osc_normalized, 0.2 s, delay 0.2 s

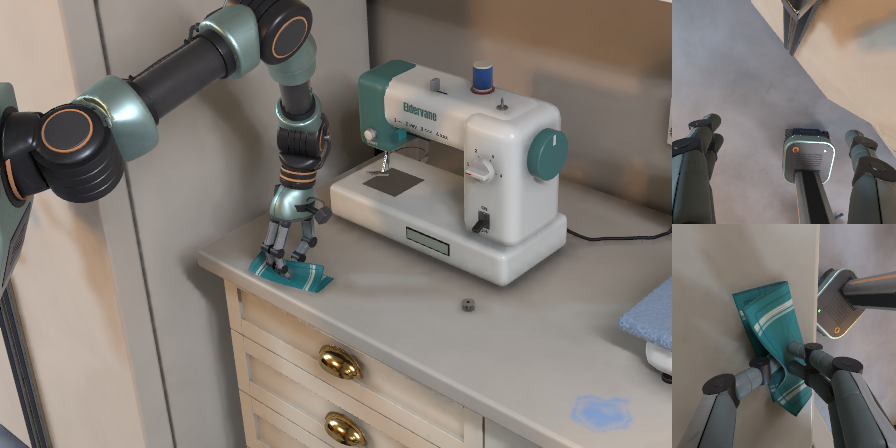R 418 -456 18, -17 17 -97, -68 69 24, 3, tips 0 -10 144, 12 11 146, -12 11 146. L 656 237 24, 0 0 -100, 0 -100 0, 126, tips 0 75 145, 12 -74 147, -12 -74 147. Camera -1183 -598 1015, 87 3 -50, 0 -100 -7

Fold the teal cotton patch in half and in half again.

[0.000, 0.000, 0.000, 0.000, 0.000, 0.000, 0.80, 0.000, -0.007, 0.006, 0.000, 0.000, 0.000, 0.000, 0.000, 0.000, 0.000, 0.000, 0.000, 0.000, 0.000, 0.000, -1.00, 0.000, 0.000, 0.000, 0.000, 0.000, 0.000, 0.000, 0.000, 0.000]
